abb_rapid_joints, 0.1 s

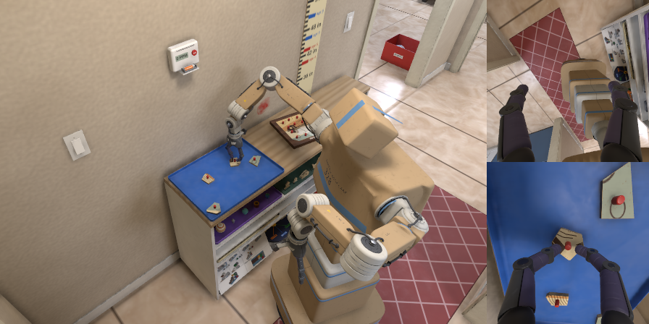R joints -42 125 9 98 -46 18 2, 353 -535 41, 0 0 -100, -51 86 0, 22, tips 0 -19 146, 0 19 146. L joints 119 25 -97 113 -83 22 -92, 366 161 182, 1 0 -100, 0 -100 0, 126, tips 0 75 146, 0 -74 147. Torso joints 417. Base. Camera 740 697 1286, -24 -67 -70, -95 32 1
T_ROB_R: MoveAbsJ [-41.6,125.3,8.8,98.1,-46.4,17.8,2.2], vmax, fine, tool0;
T_ROB_R: g_MoveTo 21.6;
T_ROB_R: Set_thumb [0.0,-18.9,146.2];
T_ROB_R: Set_index [0.0,19.2,146.5];
T_ROB_L: MoveAbsJ [118.6,25.0,-97.2,112.9,-83.2,22.0,-92.1], vmax, fine, tool0;
T_ROB_L: g_MoveTo 126.1;
T_ROB_L: Set_thumb [0.0,74.5,146.0];
T_ROB_L: Set_index [0.0,-74.0,146.6];
Set_torso [417.1];
Set_base [0.0,0.0,0.0];

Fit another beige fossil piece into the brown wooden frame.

T_ROB_R: MoveAbsJ [-43.5,125.0,9.2,97.8,-45.2,16.8,2.3], vmax, fine, tool0;
T_ROB_R: g_MoveTo 12.5;
T_ROB_R: Set_thumb [0.0,-13.9,146.2];
T_ROB_R: Set_index [0.0,14.2,146.5];
Set_base [-0.1,-0.1,0.0];
